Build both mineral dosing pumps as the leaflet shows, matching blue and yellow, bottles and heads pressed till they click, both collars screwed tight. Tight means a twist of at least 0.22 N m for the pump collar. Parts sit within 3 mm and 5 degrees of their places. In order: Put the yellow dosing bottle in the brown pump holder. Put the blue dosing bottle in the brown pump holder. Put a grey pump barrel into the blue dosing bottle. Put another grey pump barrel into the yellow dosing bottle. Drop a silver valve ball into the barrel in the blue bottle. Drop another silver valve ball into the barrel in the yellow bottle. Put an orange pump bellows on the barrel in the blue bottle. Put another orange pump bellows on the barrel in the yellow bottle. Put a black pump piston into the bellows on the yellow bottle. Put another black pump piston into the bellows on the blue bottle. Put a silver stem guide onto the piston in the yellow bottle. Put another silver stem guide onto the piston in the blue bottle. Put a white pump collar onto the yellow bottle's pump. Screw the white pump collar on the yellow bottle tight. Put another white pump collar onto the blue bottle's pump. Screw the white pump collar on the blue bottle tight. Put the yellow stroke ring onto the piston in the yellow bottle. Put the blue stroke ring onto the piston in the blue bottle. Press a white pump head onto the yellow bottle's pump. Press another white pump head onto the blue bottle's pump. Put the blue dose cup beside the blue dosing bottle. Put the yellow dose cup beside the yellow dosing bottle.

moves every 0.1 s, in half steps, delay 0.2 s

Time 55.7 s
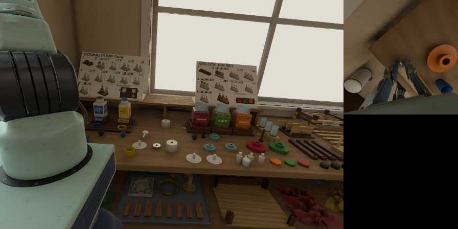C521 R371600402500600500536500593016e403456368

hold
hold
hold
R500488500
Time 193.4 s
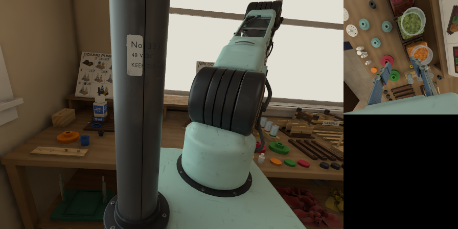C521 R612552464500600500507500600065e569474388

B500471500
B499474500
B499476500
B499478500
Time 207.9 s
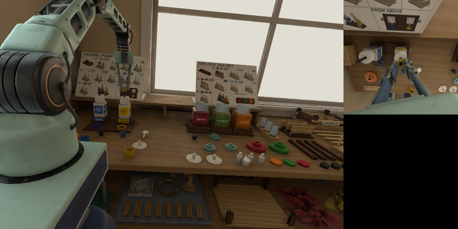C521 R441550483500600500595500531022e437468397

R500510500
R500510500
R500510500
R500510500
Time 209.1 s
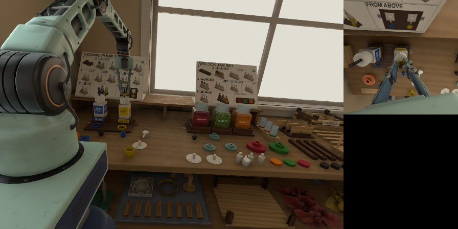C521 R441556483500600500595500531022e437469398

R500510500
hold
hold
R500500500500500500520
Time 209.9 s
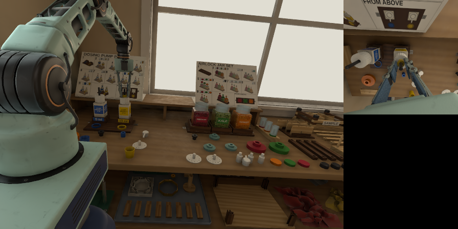C521 R441559483500600500595500531030e437470398

hold
R500498500
R500484500
R500466500
R500440496500502500500
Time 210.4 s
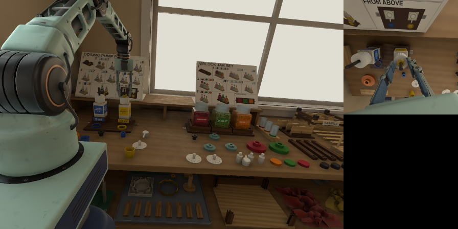C521 R441558483500600500595500531043e437470398

R503428488500504500500
R508460465500508500500
R511512437500512500500
R512550427498514500500
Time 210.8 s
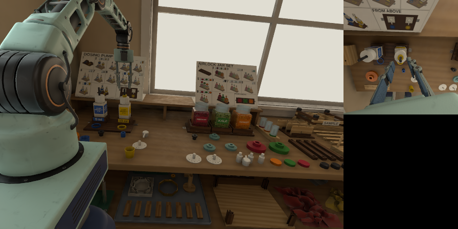C521 R441546481500600501596500529042e438466395

R512564429498514500500
R512574433500514500500
R510576433500514500500
R510572435498514500500
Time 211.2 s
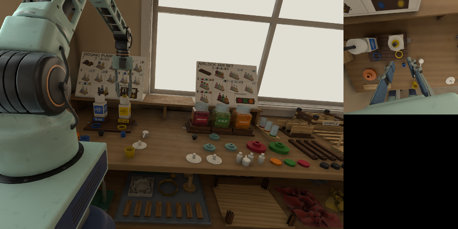C521 R444557466500600500598500518042e437455386

R512574435498514500500
R511572439500514500500
R511570443500514500500
R506554464500510500500
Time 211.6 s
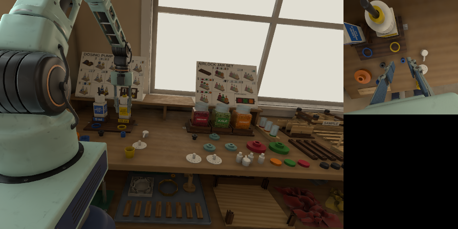C521 R447574451500600500600500507042e437452382

R504538484498506500500
R501520494
hold
hold
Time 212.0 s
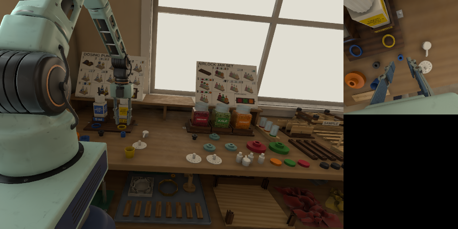C521 R448585445500600500600500500042e438453384

hold
R500510500
R500520500
R498536500e494518517
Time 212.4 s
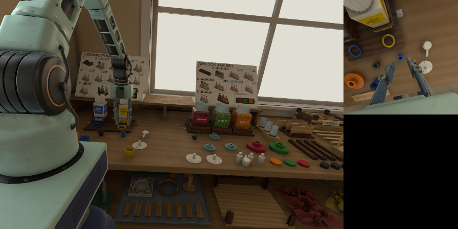C521 R448585445500600500600500500042e438453384

R498548500e493526523
R500550500
R500546500
R500534500502500500500
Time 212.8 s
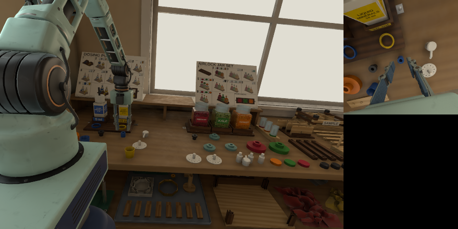C521 R448594445500600499600500500042e437457388

R500522500
R500510500
hold
hold
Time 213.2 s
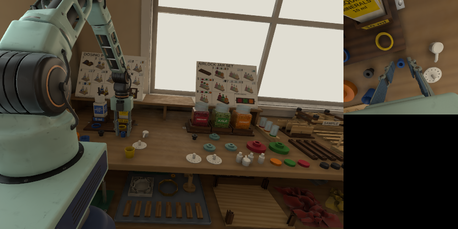C521 R448601445500600500600500500043e437462392

hold
R500500500500500500460
R500500500500500500460
R500500500500500500460
R500500498500500500466
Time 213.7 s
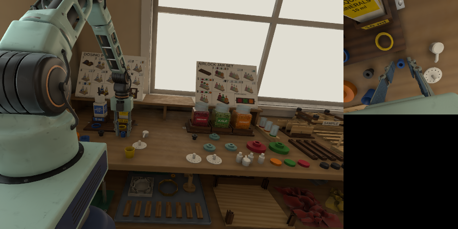C521 R448601445500600500600500500039e437462392

hold
hold
R500488502
R500470502
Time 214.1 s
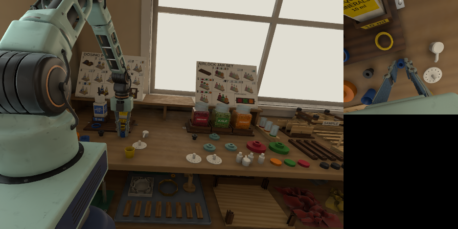C521 R448601445500600500600500500023e437462392

R498440504
R491412507
R478396520
R460400536
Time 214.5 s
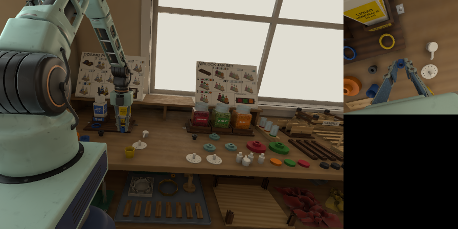C521 R448591445500600501600500500023e437458388

R446406550
R439414557
R437414561
R437416561
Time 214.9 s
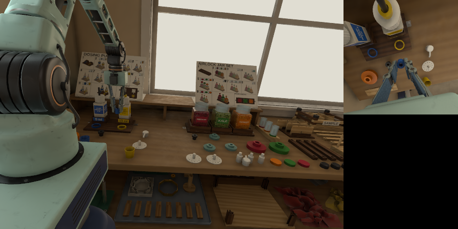C521 R438569454500600500600500500023e433451381

R432418563
R430422564
R426438568
R421466573
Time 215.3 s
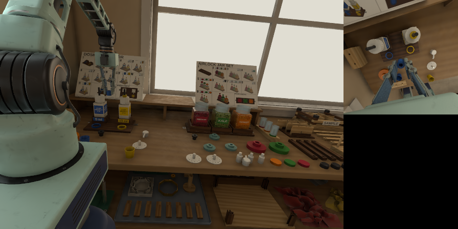C521 R424550467500600500600500501023e428453383

R430492566
R448508546
R471512525
R489506509
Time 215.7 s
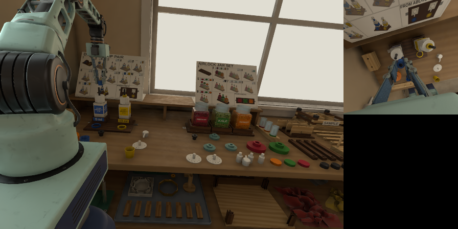C521 R408543480500600499600500501023e422467393

hold
hold
hold
R500502502
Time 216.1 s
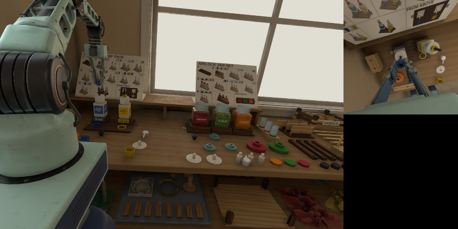C521 R406544482499600500600501501023e421471396

R500506500
R500508500
R500506500
R500506500
R500510500
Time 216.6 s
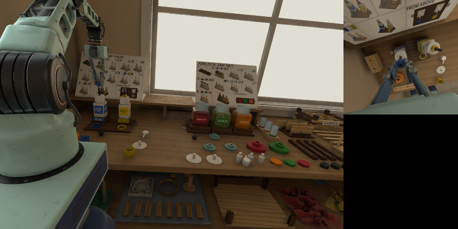C521 R406545482499600500600501501023e421471396

R500510500
R500510500
R500510500
R500510500
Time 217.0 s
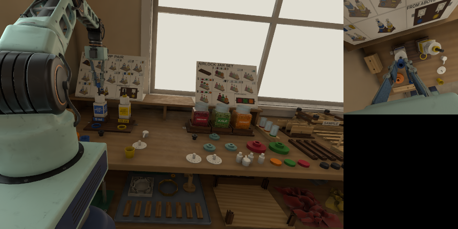C521 R406547482499600500600501501023e421472396

R500510500
R500510500
R500510500
R500510500
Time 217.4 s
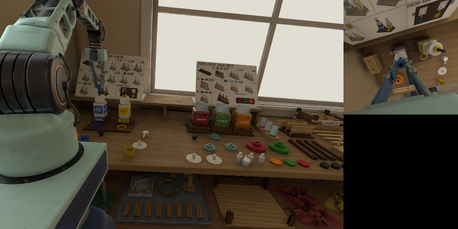C521 R406549482499600500600501501023e421472396

R500510500
R500510500
R500510500
R500510500
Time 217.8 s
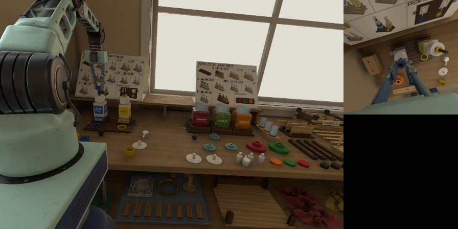C521 R406552482499600500600501501023e421472397

R500510500
R500510500
R500510500
R500510500
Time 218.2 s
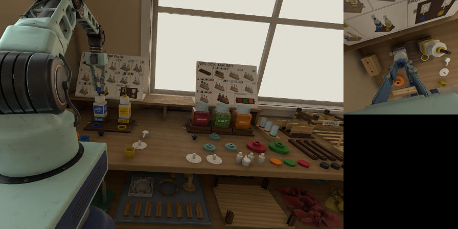C521 R406554482499600500600501501023e420473397

R500510500
R500510500
R500510500
R500510500
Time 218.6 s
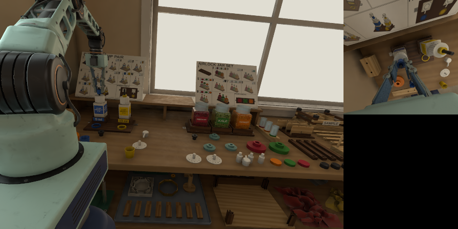C521 R406556482499600500600501501023e420473397

R500508500
hold
hold
R502500500500500500527
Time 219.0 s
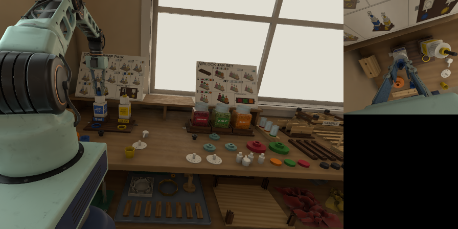C521 R406558482499600500600501501023e420474397

hold
R500500500
hold
hold
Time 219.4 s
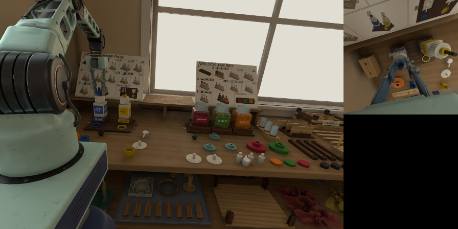C521 R406558482499600500600501501038e420474397

hold
R500496500
R500476500
R504452498
R521426490
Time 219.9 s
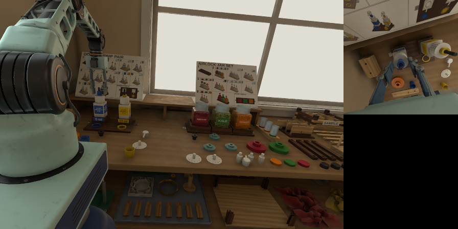C521 R406558482499600500600501501050e420473397

R542418481
R575452464
R602496451
R613518447e535444460
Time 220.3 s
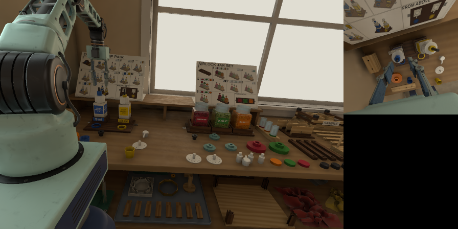C521 R411544480499600500600501501050e423467394

R613522447
R613526445
R615526445
R613524447
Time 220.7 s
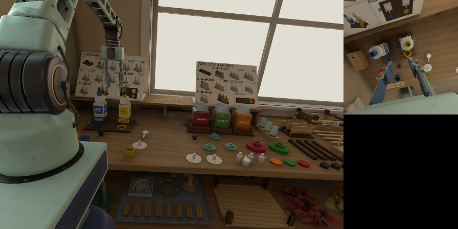C521 R434546470499600501600501501050e431454384

R611524446
R613526445
R613526445
R611526446
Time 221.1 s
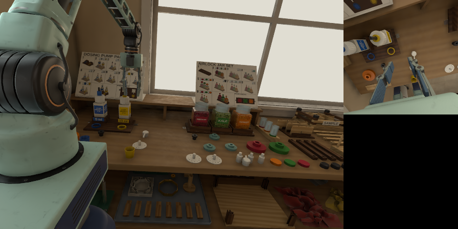C521 R460551458499600501600501501050e441448379

R611524446
R613524447
R613526447
R611526448
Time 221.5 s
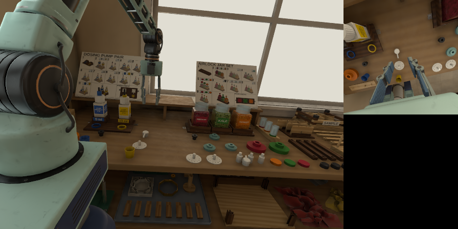C521 R485557446499600501600501501050e452447376

R611526446
R613526447
R615526445
R611526446
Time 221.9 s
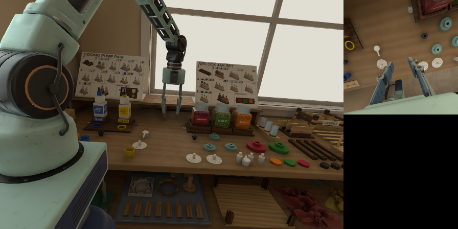C521 R510563435499600501600501501050e463449375

R611524446
R611524446
R613526447e563542499
R613528447e565546497
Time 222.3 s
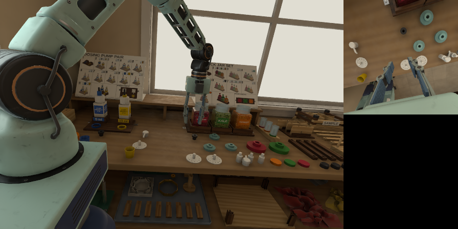C521 R535569423500600500600500501050e477455374

R613526447
R611526448
R613528447
R611528446
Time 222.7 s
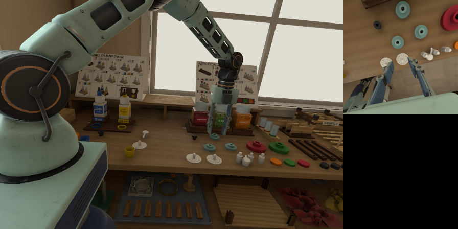C521 R560574412500600500600500501050e493465373

R602528449
R575532464500502498500
R540534482
R517520494
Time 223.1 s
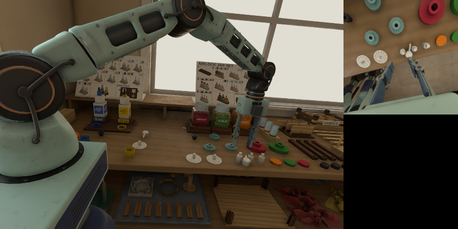C521 R585580400500600500600500501050e509481368

hold
hold
R498500502
hold
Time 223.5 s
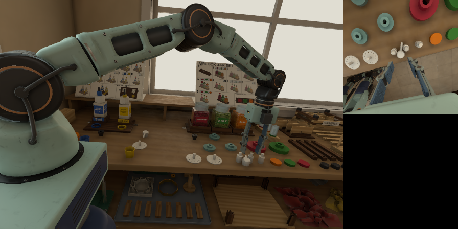C521 R590585398500600500600500500050e513487366

R500502500
R502510500
R504520502
R503532506
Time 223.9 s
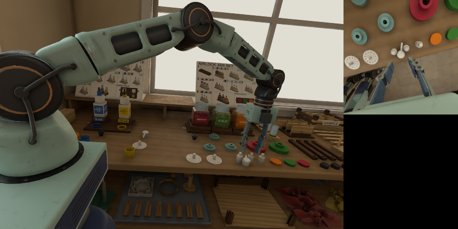C521 R590585398500600500600500500050e513487367

R503538506
R502538504
R502532504
R502528504
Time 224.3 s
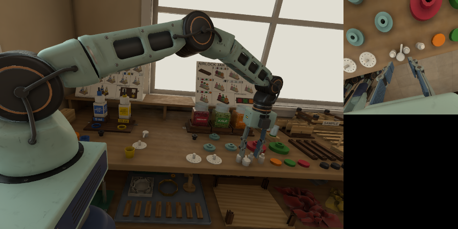C521 R591591399500600500600500500050e515492367

R502524504
R500522502
R500518502
R500510500
